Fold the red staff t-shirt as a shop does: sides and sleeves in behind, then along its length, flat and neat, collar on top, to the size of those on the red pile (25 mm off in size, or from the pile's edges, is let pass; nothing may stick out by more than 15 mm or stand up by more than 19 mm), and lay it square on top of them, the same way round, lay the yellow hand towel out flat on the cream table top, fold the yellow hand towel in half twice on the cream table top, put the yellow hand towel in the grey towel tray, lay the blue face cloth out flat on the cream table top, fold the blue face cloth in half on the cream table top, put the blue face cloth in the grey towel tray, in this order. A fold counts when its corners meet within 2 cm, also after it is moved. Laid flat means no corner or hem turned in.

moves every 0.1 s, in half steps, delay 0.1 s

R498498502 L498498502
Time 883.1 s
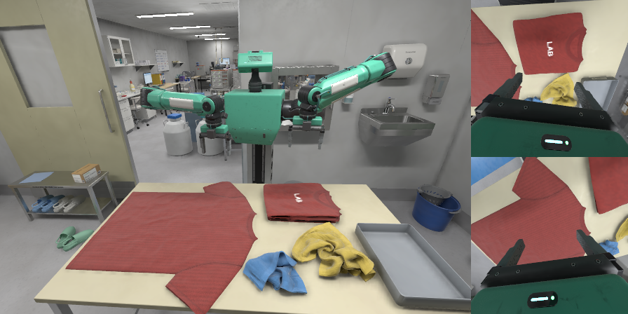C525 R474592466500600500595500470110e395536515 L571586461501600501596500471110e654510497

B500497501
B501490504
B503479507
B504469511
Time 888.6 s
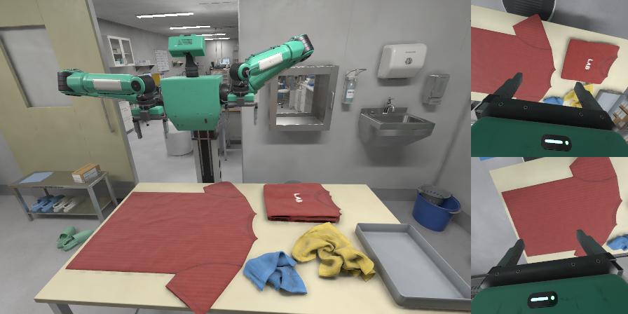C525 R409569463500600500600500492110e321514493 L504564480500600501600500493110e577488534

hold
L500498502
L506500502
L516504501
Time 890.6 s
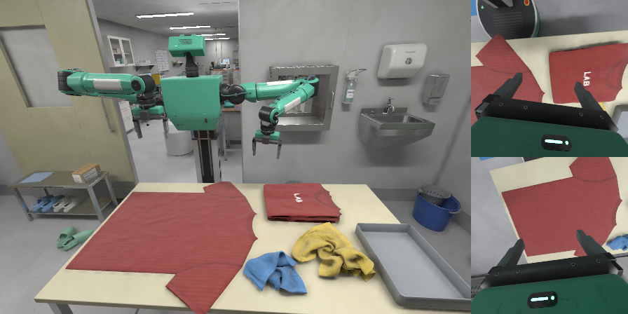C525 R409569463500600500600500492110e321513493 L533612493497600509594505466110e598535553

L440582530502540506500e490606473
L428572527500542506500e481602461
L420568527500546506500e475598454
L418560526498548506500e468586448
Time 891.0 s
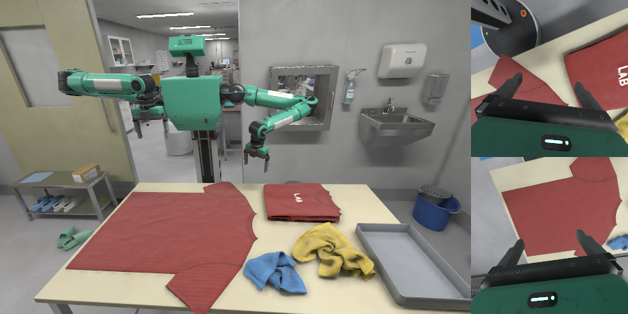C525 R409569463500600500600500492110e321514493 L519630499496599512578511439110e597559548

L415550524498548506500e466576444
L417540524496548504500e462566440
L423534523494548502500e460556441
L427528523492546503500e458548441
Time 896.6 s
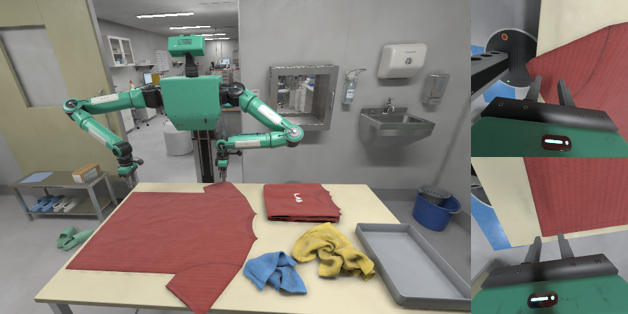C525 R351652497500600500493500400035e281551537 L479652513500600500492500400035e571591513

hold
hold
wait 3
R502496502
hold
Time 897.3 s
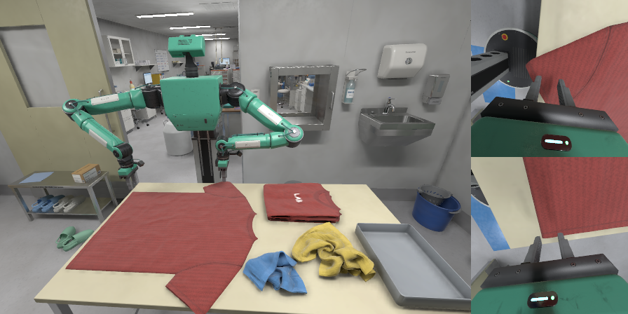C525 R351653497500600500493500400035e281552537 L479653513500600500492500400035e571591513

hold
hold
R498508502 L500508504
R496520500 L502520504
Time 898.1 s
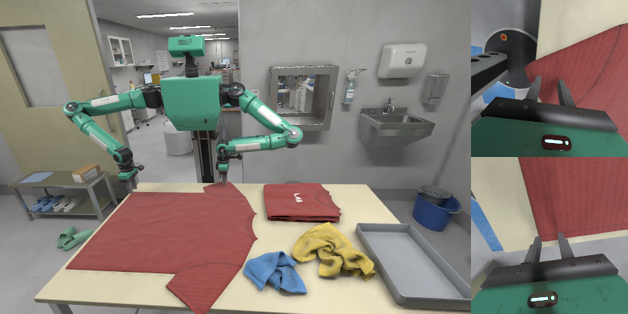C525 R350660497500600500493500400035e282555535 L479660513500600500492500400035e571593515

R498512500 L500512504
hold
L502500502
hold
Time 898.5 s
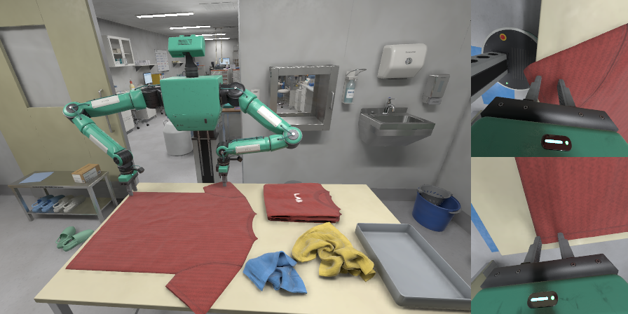C525 R349662496500600500493500400035e283555535 L479661514500600500492500400035e571594516

hold
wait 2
R500502502 L500502502
R500504502 L500504502
R500504502 L500504502
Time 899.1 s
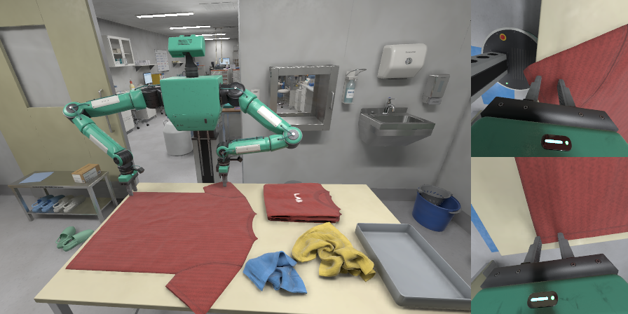C525 R349662497500600500493500400035e283555535 L479662514500600500492500400035e571594516

R502502500 L500504502
R502502500 L500504502
R500504502 L502504502
R500504502 L502504502
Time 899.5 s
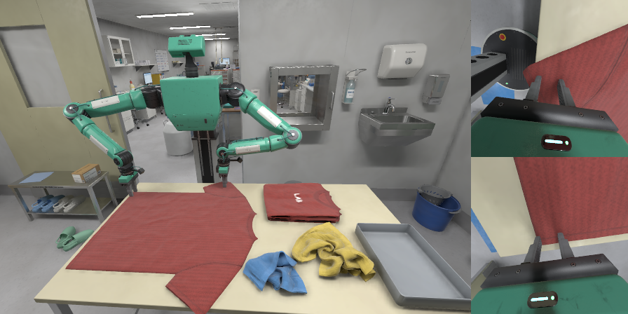C525 R349663496500600500493500400035e283556534 L479663514500600500492500400035e570594516

R500502502 L500504502
R500502502 L500504502
R500504502 L500504502
R502504502
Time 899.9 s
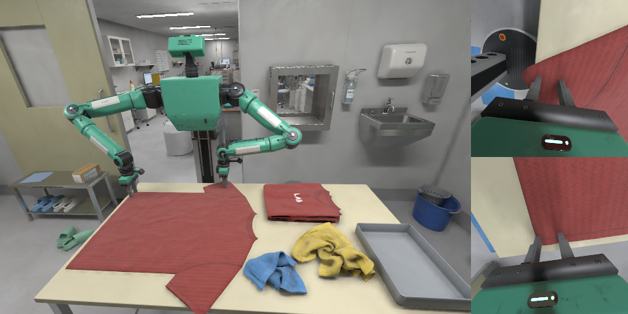C525 R349664496500600500493500400035e283557534 L479664514500600500492500400035e570595516

R502504502 L500504500
R500504502
hold
hold
R500504502500500500494 L500504500500500500494
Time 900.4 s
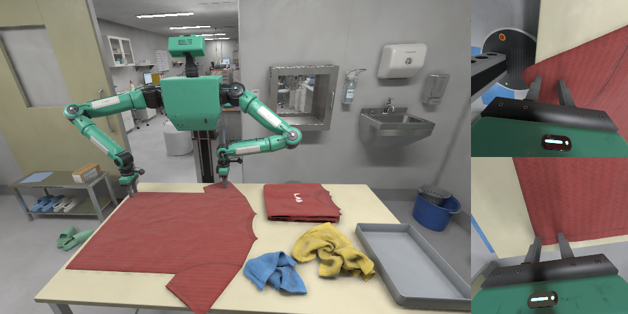C525 R349664496500600500493500400035e283557534 L479664514500600500492500400035e570595516

R500504500
R500504498500500500495 L502502498500500500495
R500504496 L502502494
R500502496502500500495 L500504494500500500495
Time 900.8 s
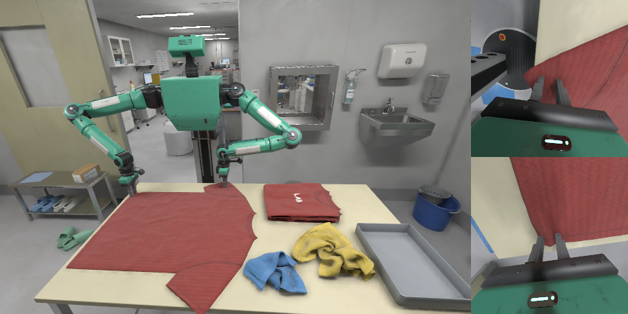C525 R349664496500600499492499400024e283557533 L479664513500600500492500400024e570594516

R500502496 L500504494
R500504496500500500495 L500504494500500500495
R500504496 L500502494
R500502496500500500493 L502504494498500500493
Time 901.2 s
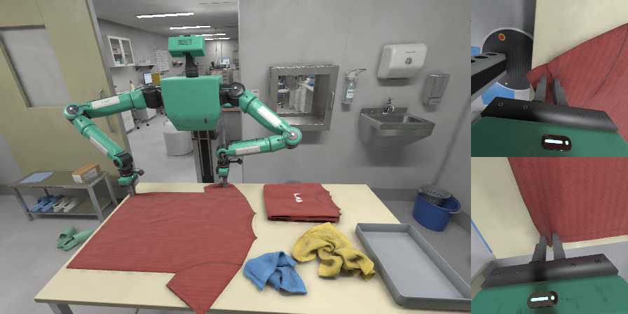C525 R349664495500600500493500400014e284557533 L479664512500600500492500400014e570594516

R500502494500500500493 L501504492498500500493
R500502494 L501504492
R500504494 L500504494
R498504496 L500502494
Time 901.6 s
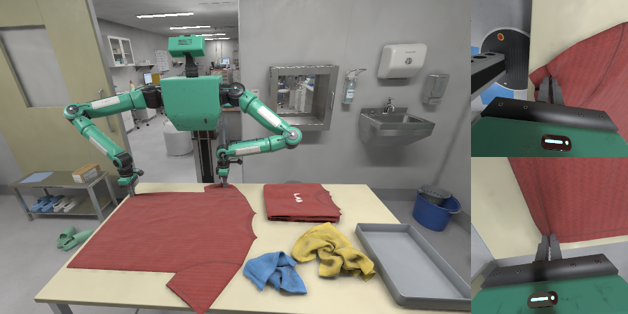C525 R349664493500600500493500400006e284557532 L479664511500600500492500400005e570594515

hold
R500502500 L500504498
hold
R500504500
hold
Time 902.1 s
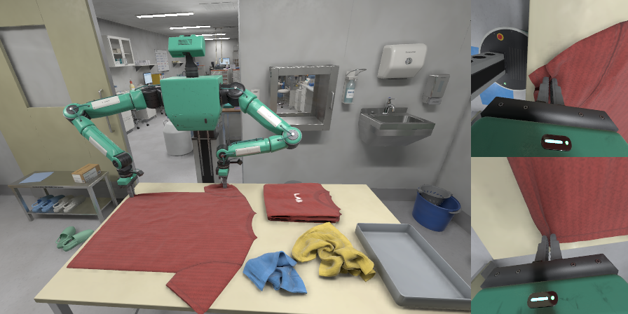C525 R349664493500600500492500400005e284557532 L479664510500600500492500400005e570594515

hold
R500502502 L500498500500498500500
R498498502 L500488498
R498492500 L500474494
R500486498500500498500 L499460492
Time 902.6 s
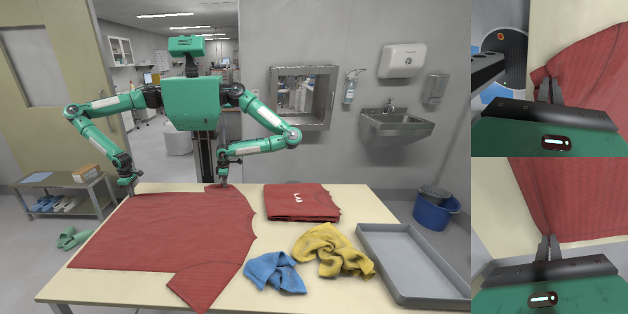C525 R349664492500600500493500400005e284557532 L479661509500600500493500400005e570593515

R500480498 L499454490
R500480496 L499450488
R500480494 L499450484
R502480494 L499452482
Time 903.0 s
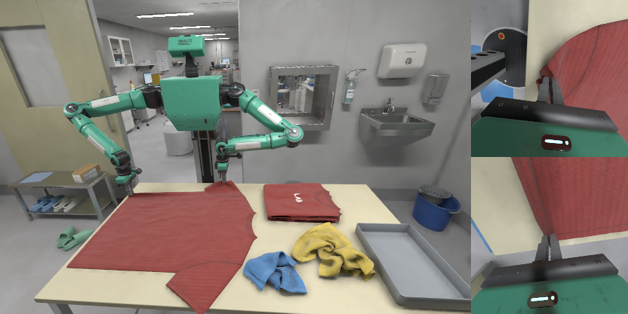C525 R349660491500600500492500400005e283555534 L478651506500600500493500400005e571590512

R501480492 L498454476
R499482492 L498456476
R499484492 L498456474
R499484490 L498458470
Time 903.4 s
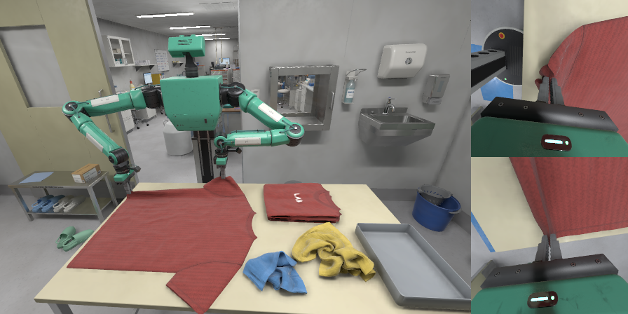C525 R349656489501600500492500400005e283554534 L478642501500600500493500400005e570587509

R499484488 L498460468
R499484488 L498462466
R499484486 L498464464
R499486486 L497468462e495476480
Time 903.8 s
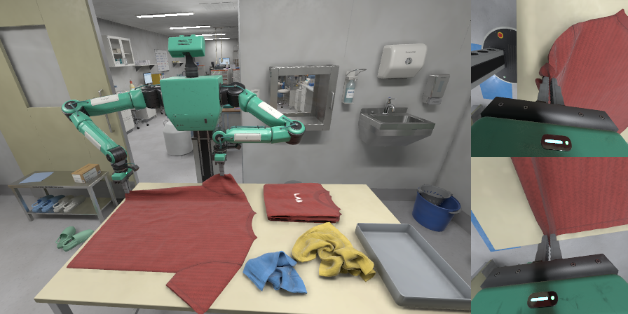C525 R348653486501600500493500400005e283552534 L477634494500600500493500400005e569582505

R501488486 L497470460
R501490484 L497472458
R499492484 L497476456
R499490484 L499480454
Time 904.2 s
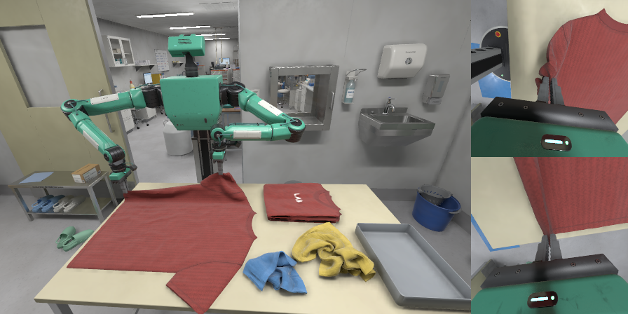C525 R348651483501600500493500400005e283551532 L476628484500600500493500400005e568578501

R499492484 L499484454
R499494482 L497486452
R499496484 L497490454
R499496486 L499494458
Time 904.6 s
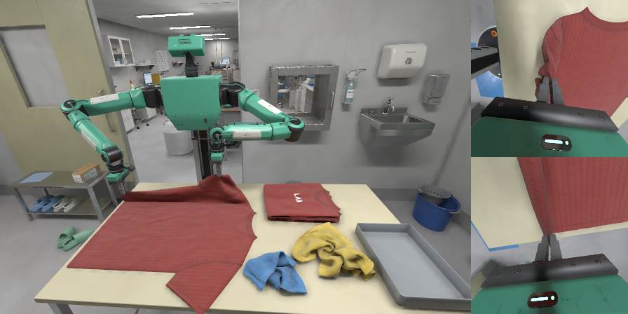C525 R348649478501600500492500400005e284551530 L476624472500600500493500400005e565576496

R499496490 L500496470
R502498494 L499498484
L500498494
hold
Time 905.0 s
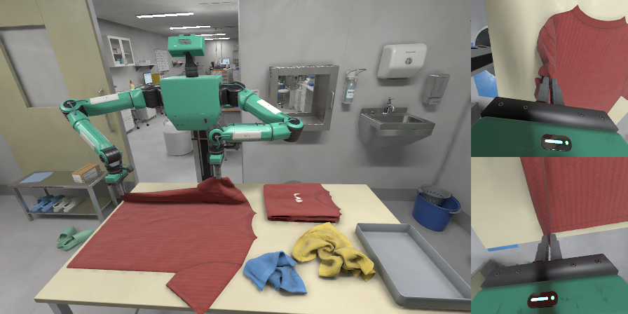C525 R348649476501600500492500400005e285551529 L475624467500600500493500400005e564575495

hold
hold
hold
R500498502
L502500502
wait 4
R500496500 L502496496
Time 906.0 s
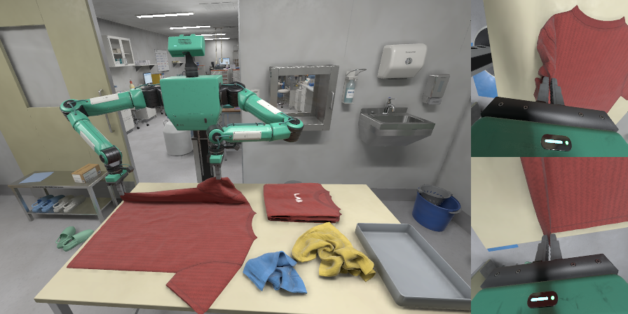C525 R348649476501600500492500400005e285551529 L475624467500600500493500400005e564575495

R502496496500498502500 L501496486
R501496490e507492484 L498496472500500502500
R501494486 L497498460
R499496482 L499502452
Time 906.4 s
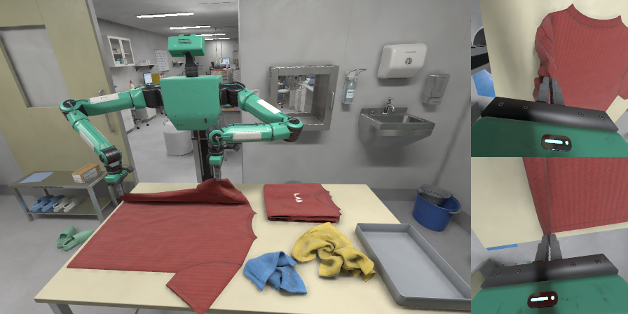C525 R348649474500600500493500400005e285550528 L475624462500600500493500400005e563575494

R499500482 L497506452
R501502484 L497510452
R501502484 L497516452
R499504486 L497522454
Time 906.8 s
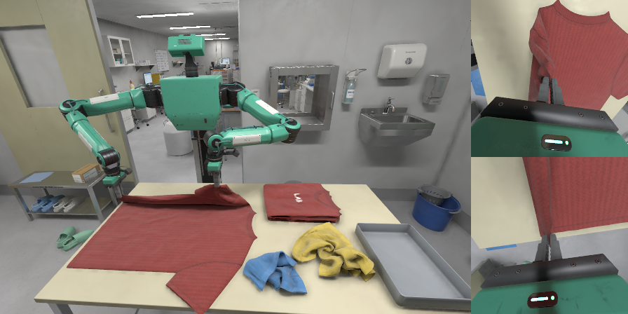C525 R347649470500600500493500400005e287550524 L474627450500600500493500400005e558576490

R499506486 L499526456
R499508486 L499528460
R501510488 L498532464
R501512488 L498534466
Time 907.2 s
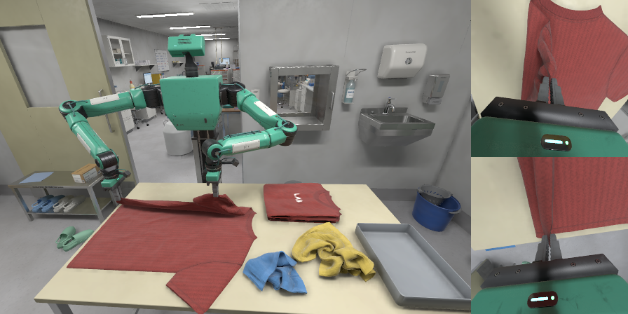C525 R347651467500600500493500400005e288551523 L474632441500600500493500400005e555577488

R499512490 L498536466
R499514492 L498540468
R499514492 L498542472e477510489
R501514492 L500544476
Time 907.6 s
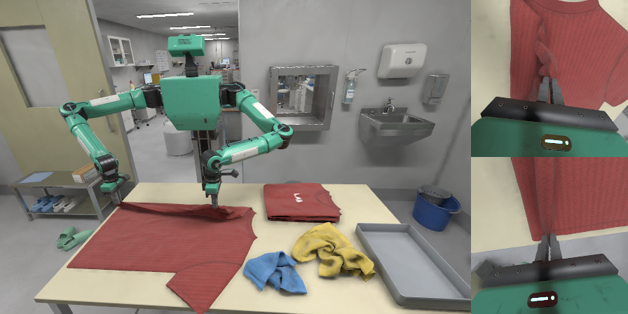C525 R347654464500600500493500400005e289552521 L473641434499600501493500400005e550580487

R502516494 L501546480
R502516496 L501548482
R500516496 L501546484
R500516496 L499546488
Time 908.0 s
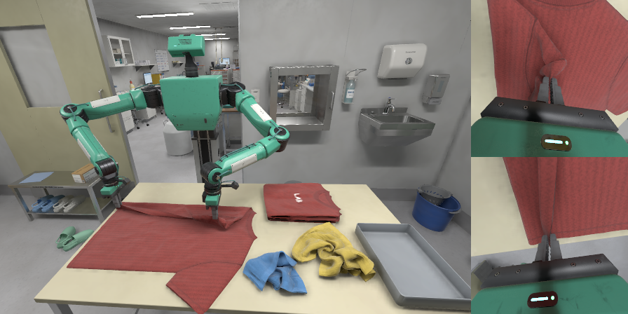C525 R347658462500600500493500400005e291554519 L473652429499600500493500400005e546583486

R500514498 L499544492
R500510500 L502532496
R502506502 L500518498
R502502502
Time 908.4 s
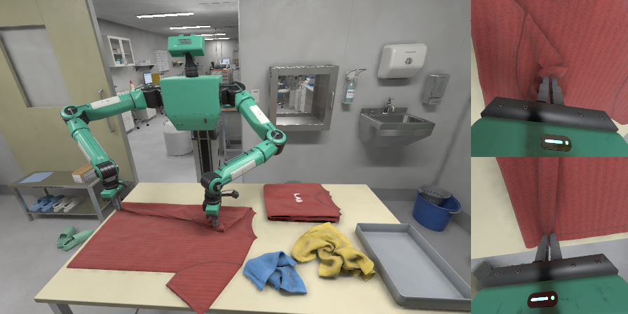C525 R347661462500600500493500400005e292556517 L472661426499600500493500400005e542588486

L502500502
hold
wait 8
L500496504
R500498504 L501492508
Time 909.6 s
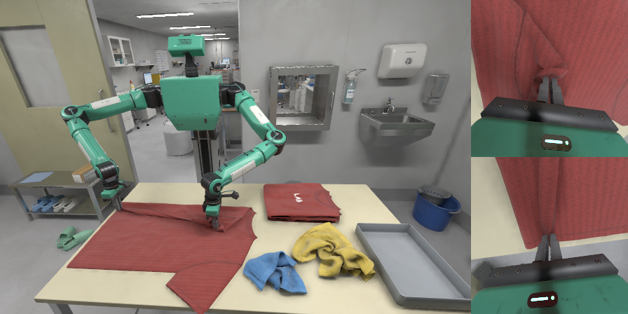C525 R347661461500600500493500400005e292556517 L473661427499600500493500400005e543588486

R500496506 L501484512
R501494508 L501478516
R501492510 L503470520
R501490510 L502466526
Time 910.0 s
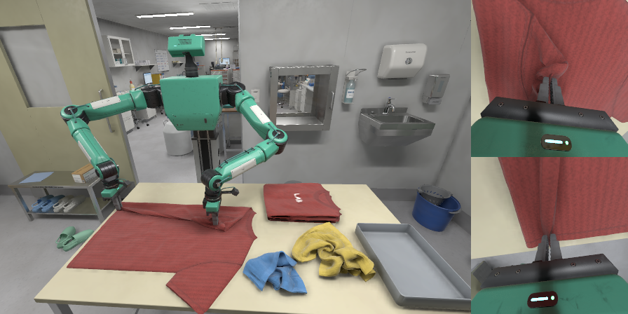C525 R347661462500600500493500400005e292556518 L473658429499600500493500400005e544587487

R503488512 L502460530
R503486514 L502458534
R501486514500502500500 L504458536
R501486514e498490500 L502460536e518480501
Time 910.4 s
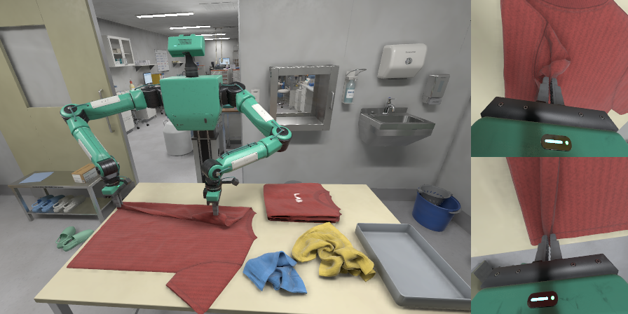C525 R347658465500600500493500400005e290555520 L473649436500600500493500400005e549584488

R501486516 L503460538e518480501
R503486516 L505462538502500498500e516488505
R503488516 L505462540
R501488516 L503462542
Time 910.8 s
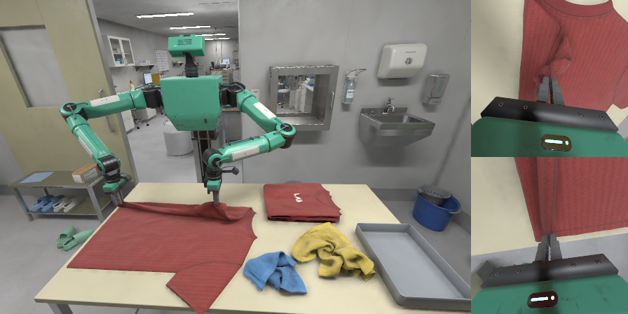C525 R347656468500600500492500400005e289553521 L474641444500600500493500400005e554581489

R501486516 L503464542
R501486516 L505466542
R503486516 L505466544
R503486516 L505468544
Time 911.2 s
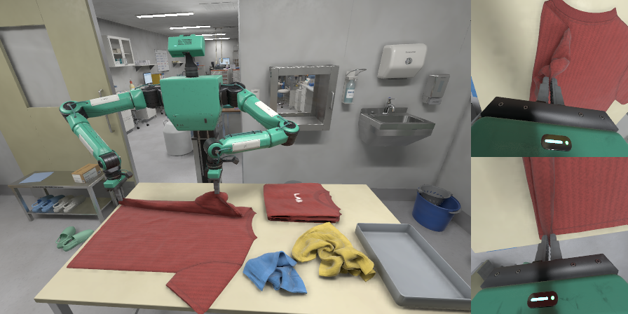C525 R347653471500600500492500400005e287552525 L475632454500600500493500400005e559578492

R501486518 L503470546
R501488520 L503472546
R501490520 L505474548
R503492520 L505482550
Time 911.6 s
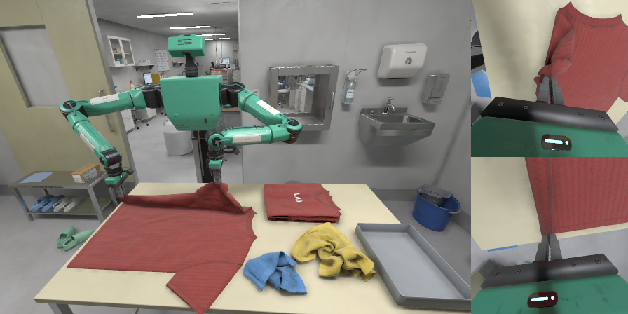C525 R347651475500600500492500400005e286551527 L475627462500600500493500400005e562576494

R503496520 L503498552
R501502518 L503514546
R501506510 L503526522
R500508498 L502532496
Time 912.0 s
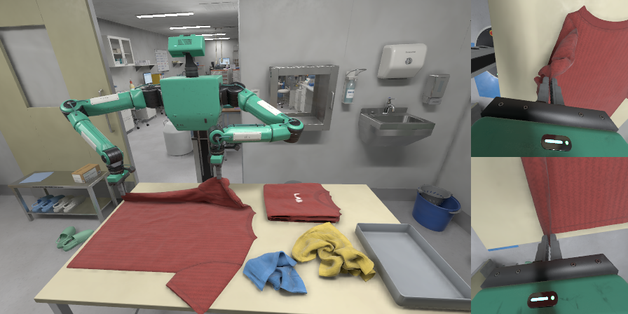C525 R348651478500600500492500400005e285551529 L476627472500600500493500400005e565577497

R501508488 L498530474
R501508482 L497526460
R499508482 L497524456
R499508482 L497526458
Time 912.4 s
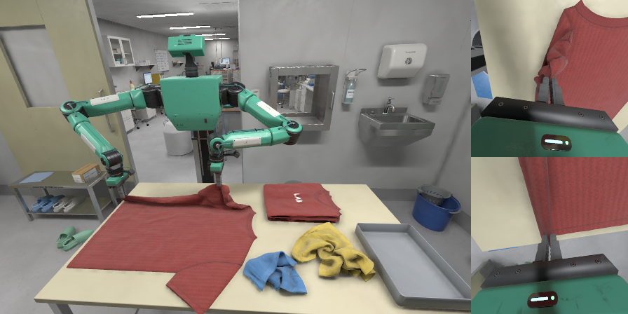C525 R348653475500600500492500400005e286552527 L475634465501600501493501400005e563580496

R499506484 L497530460e485504489
R499508486 L499532462
R501508488 L499532462
R501508486 L497534462
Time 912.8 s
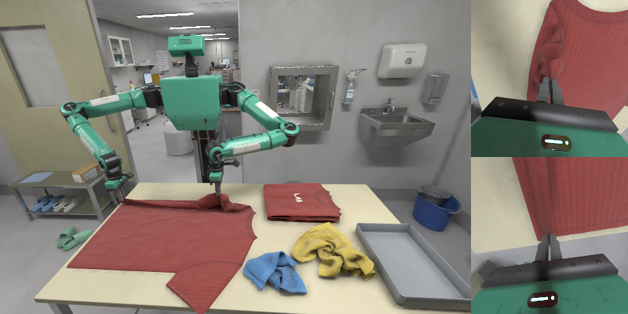C525 R347655471500600500493500400005e287553524 L475641456500600501493501400005e560581494

R501508486 L497534462
R499510488 L498534464
R499508488 L498532464
R499508486 L499532462
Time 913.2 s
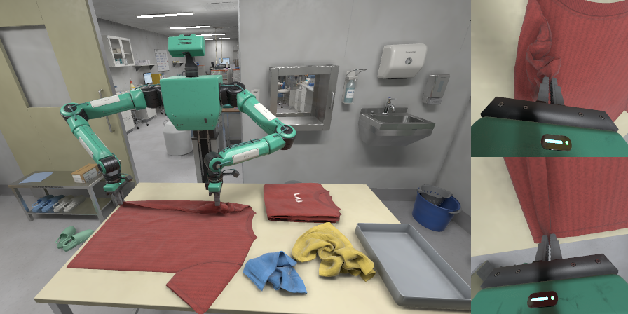C525 R347658468500600500492500400005e289554522 L474649448500600501493501400005e555584492

R499508486 L499530460
R499508488 L497528458
R499508488 L497524462
R501506490e513502481 L498522466
